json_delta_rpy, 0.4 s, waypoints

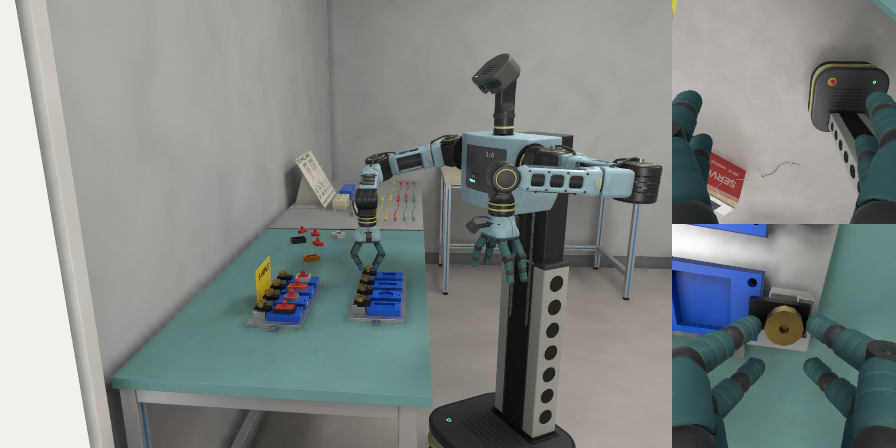R 466 -130 61, 0 0 -100, 93 -36 0, 31, tips 18 -23 131, 19 24 131, -19 23 131, -19 -23 131. L 373 400 199, 0 0 -100, 0 -100 0, 112, tips 19 66 131, 19 -66 131, -19 -66 131, -19 66 131. Base. Camera 1151 1347 621, -35 -90 -25, -93 37 -3

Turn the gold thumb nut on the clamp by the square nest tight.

{"right": {"position": {"x": 20.3, "y": 4.0, "z": 0.1}, "rotation": {"roll": -0.4, "pitch": -0.2, "yaw": 65.7}, "index": {"index_x": 0.0, "index_y": -0.1, "index_z": 0.0}, "middle": {"middle_x": 0.0, "middle_y": -0.6, "middle_z": 0.0}, "ring": {"ring_x": 0.0, "ring_y": 0.3, "ring_z": 0.1}}, "left": {"position": {"x": 0.0, "y": 0.1, "z": -0.1}}, "base": {"forward": 0.1, "left": 0.2, "turn_left": 0.0}}
